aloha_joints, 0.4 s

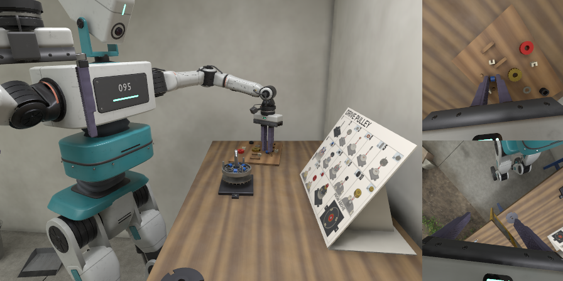R joints 143 70 -104 113 -58 115 -106, 320 -339 1160, 0 1 -100, 44 90 1, 128. L joints 100 82 -115 82 -86 75 -110, 403 570 856, 0 0 -100, -94 33 0, 21. Torso joints 362. Camera 765 -570 1273, -48 83 -30, 87 49 -5
[1.753, 1.425, -2.015, 1.423, -1.505, 1.314, -1.924, 0.17, 2.494, 1.229, -1.823, 1.969, -1.010, 2.007, -1.855, 1.00, 0.362]

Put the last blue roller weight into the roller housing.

[1.745, 1.422, -2.018, 1.420, -1.503, 1.303, -1.921, 0.00, 2.494, 1.229, -1.823, 1.969, -1.010, 2.007, -1.855, 1.00, 0.362]
